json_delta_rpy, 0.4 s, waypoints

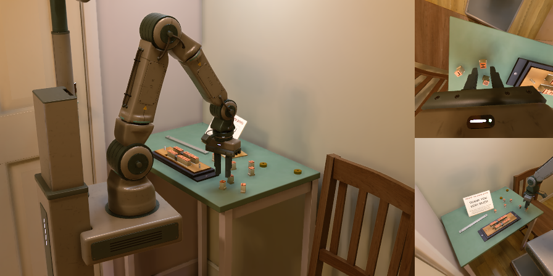R 398 36 60, 0 0 -100, -46 89 0, 28. Base. Camera -496 -1549 843, 44 83 -34, 88 -47 0

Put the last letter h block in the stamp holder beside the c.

{"arm": {"position": {"x": 0.6, "y": -1.0, "z": -34.0}, "rotation": {"roll": -0.1, "pitch": 0.0, "yaw": 0.5}}}
